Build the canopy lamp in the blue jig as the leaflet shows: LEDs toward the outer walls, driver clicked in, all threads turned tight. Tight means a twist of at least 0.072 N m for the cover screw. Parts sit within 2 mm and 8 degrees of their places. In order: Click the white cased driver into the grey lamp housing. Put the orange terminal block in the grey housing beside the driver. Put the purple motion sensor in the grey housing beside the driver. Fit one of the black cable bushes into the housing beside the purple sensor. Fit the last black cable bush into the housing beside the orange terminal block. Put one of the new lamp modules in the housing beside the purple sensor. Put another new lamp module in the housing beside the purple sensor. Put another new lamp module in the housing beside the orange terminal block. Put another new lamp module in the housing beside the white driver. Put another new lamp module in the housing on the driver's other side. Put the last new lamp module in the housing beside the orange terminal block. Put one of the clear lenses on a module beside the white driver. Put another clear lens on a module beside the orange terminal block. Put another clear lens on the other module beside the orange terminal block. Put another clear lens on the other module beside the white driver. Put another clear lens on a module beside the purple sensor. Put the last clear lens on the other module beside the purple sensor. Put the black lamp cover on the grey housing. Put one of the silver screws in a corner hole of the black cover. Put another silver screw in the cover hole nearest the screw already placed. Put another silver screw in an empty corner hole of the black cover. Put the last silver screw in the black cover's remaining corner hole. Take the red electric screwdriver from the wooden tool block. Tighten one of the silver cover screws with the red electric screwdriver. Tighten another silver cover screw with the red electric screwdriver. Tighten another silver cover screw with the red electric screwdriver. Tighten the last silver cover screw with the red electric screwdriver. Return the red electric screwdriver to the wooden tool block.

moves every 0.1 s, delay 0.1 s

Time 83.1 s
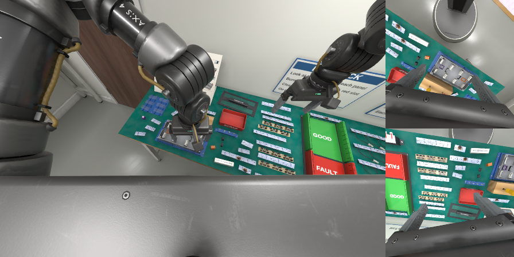C561 R590599326500600500400500500110e621489289 L497614303500600500400500500110e451511327

hold
R500497500 L500497500
R500491500e500491500 L500491500e500491500
R500483500e500483501 L500483500e500483500
R499475499e500476500 L500475499e500476500
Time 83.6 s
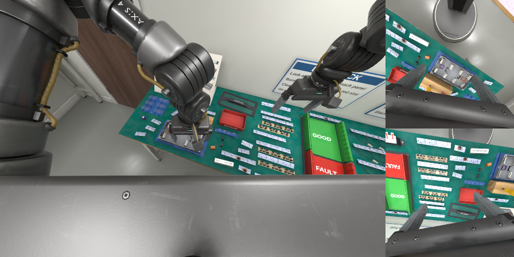C561 R590598326500600500400500500110e621490288 L497613303500600500400500500110e451512327

R499471499e500474497 L499472499e498473499
R500473500e500475497 L499473500e498474499
R500477500e500477499 L500476500e499477499
R500480500e500479501 L500479500e501479500
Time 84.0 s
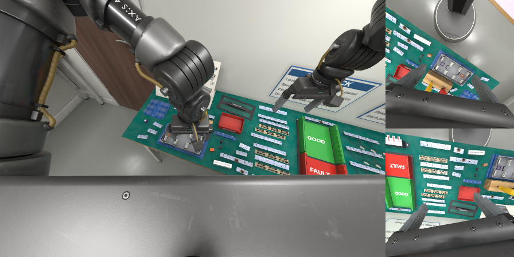C561 R590597326500600500400500500110e621489288 L497612304500600500400500500110e451511327

R500479500e500478501 L500479500e501479500
R500481500e500479502 L500481500e502480501
R500487499e500484504 L500488500e502487502
Re500493503
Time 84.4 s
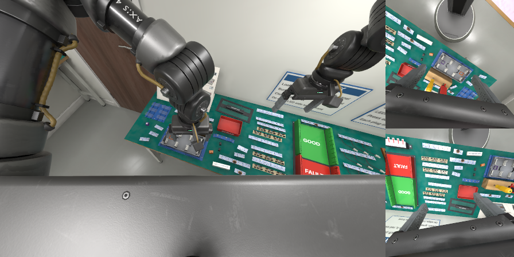C561 R590598326500600500400500500110e621489288 L497613303500600500400500500110e451511327

hold
R500500501
hold
hold
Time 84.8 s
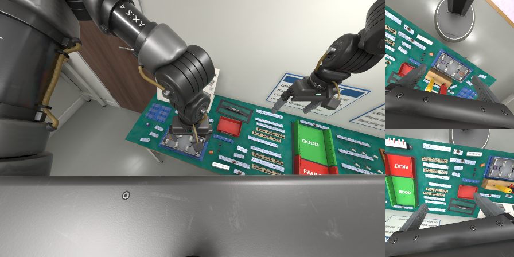C561 R590599325500600500400500500110e621489288 L497614303500600500400500500110e451511327

hold
B500500504
B500500511
B500500520
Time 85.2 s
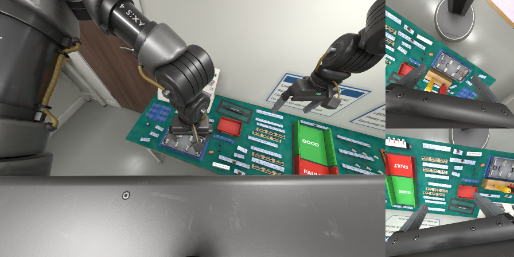C561 R590599326500600500400500500110e621489288 L497614304500600500400500500110e451511328

R498500501 B500500529
B500500538
B500500546
L498500500 B500500553
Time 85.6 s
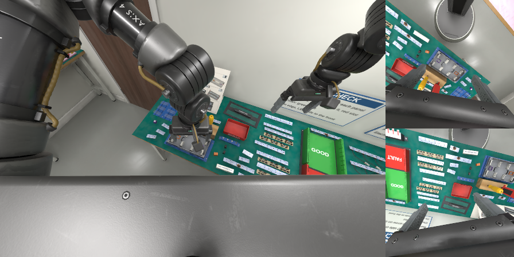C561 R590599326500600500400500500110e622489287 L497614304500600500400500500110e453511328

R499499500 B500500561
B500500566
B500500570
B500500575
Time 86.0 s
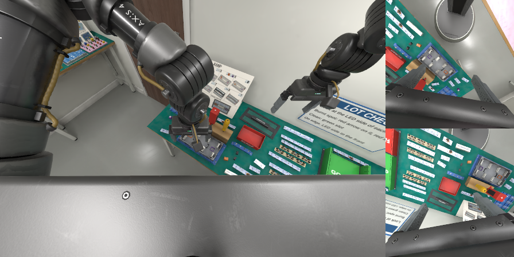C561 R589599326500600500400500500110e622489286 L497614303500600500400500500110e453511328

R499500500 L499499499 B500500580
B500500582
B500500585
B500500584
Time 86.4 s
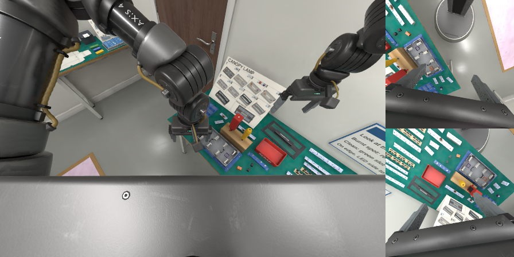C561 R589599326500600500400500500110e623489285 L496614303500600500400500500110e454511329

B500500585
B500500585
B500500582
B500500579
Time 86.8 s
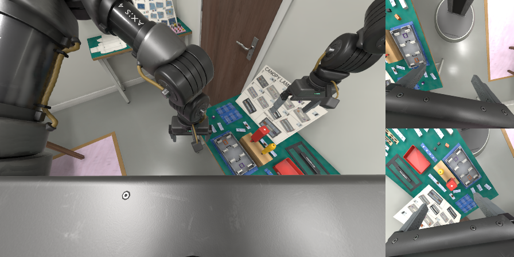C561 R589599326500600500400500500110e623489285 L497614303500600500400500500110e454511329

B500500576
B500500570
B500500564
B500500560
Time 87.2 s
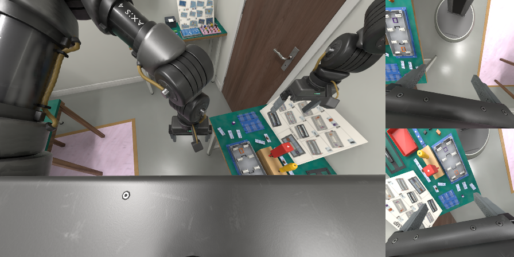C561 R589599326500600500400500500110e622489286 L497614303500600500400500500110e454511328

B500500552
R501499499 L501500500 B500500545
B500500536
R501500499 B500500529
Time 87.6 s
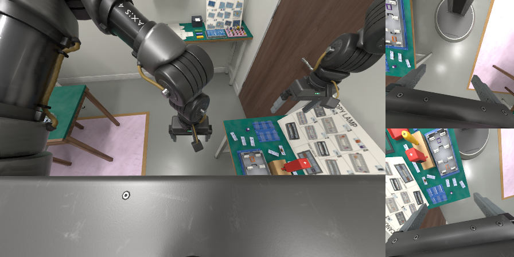C561 R590599326500600500400500500110e622489287 L497614303500600500400500500110e453511328

B500500520
R501500499 B500500511
R501500499 L501500499 B503500503
B512500500
